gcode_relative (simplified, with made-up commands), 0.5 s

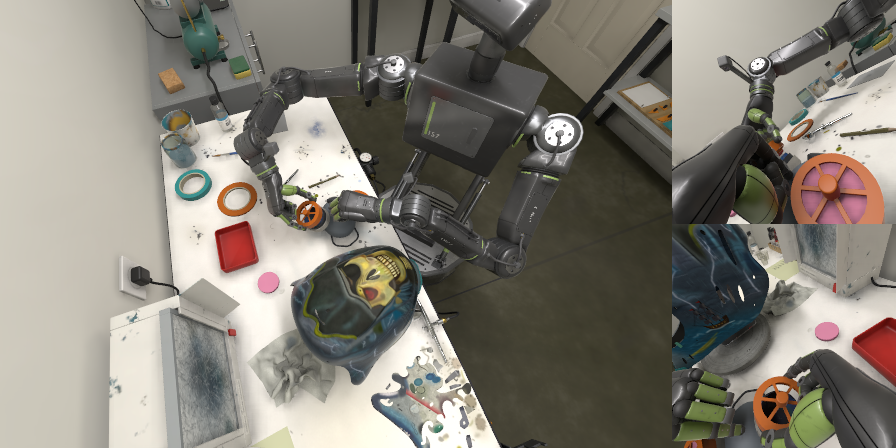R 487 -218 92, -36 68 -63, 93 23 -29, 44, tips 15 7 125, 16 88 126, 6 45 63, -10 42 56, -22 41 51. L 428 -158 70, 17 -51 -84, -25 80 -54, 0, tips 21 -45 81, 17 -51 126, 6 -43 74, -10 -41 66, -22 -39 59. Base. Camera 757 101 786, -36 -30 -88, -56 83 -5

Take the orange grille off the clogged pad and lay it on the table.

T1 G91 G1 X25.1 Y-31.1 Z-0.3 A-6.8 B-8.7 C-0.8 S29.9
T1 M100 (thumb) -1.0 -16.4 5.5
T1 M100 (index) -2.1 16.5 5.5
T2 G91 G1 X1.3 Y-2.6 Z6.2
T2 M100 (index) 0.8 2.8 -1.1
